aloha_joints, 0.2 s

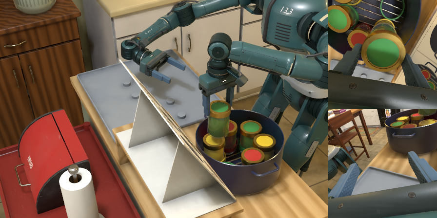R joints 73 23 -76 49 -29 96 -97, 501 -50 168, -53 83 -20, 84 54 1, 88. L joints 106 48 -91 84 -80 102 -47, 510 287 243, 1 0 -100, 99 11 0, 71. Torso joints 430. Base. Camera 1102 1337 1141, -29 -74 -60, -91 40 -5
[1.853, 0.843, -1.593, 1.473, -1.402, 1.772, -0.812, 0.65, 1.266, 0.395, -1.321, 0.849, -0.508, 1.683, -1.692, 0.80, 0.430, 0.000, 0.000, 0.000]

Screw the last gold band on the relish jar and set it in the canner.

[1.868, 0.905, -1.616, 1.398, -1.432, 1.780, -0.659, 0.53, 1.265, 0.396, -1.321, 0.851, -0.508, 1.683, -1.694, 0.80, 0.431, 0.000, 0.000, 0.000]
